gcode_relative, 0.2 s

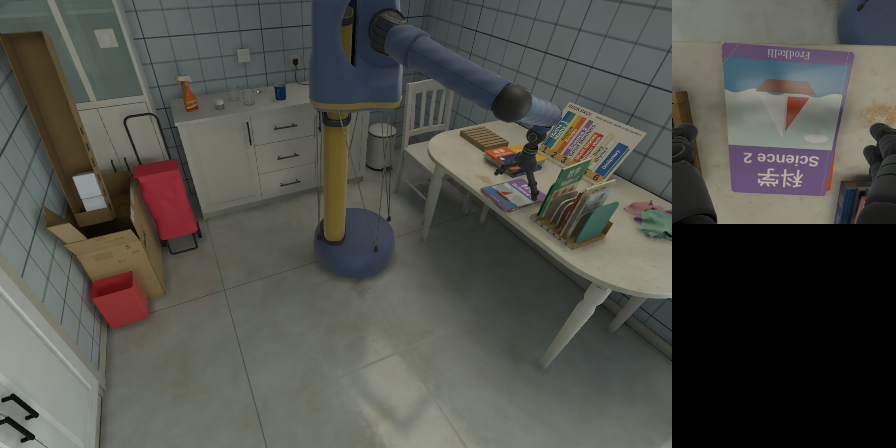R 730 -362 812, -1 0 -100, -40 92 1, 152, tips 0 -115 160, 15 114 163, -15 113 163. Base. Camera -89 -1807 1754, -2 77 -64, 100 3 1

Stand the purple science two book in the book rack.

G91 G1 X11.5 Y5.8 Z-26.4
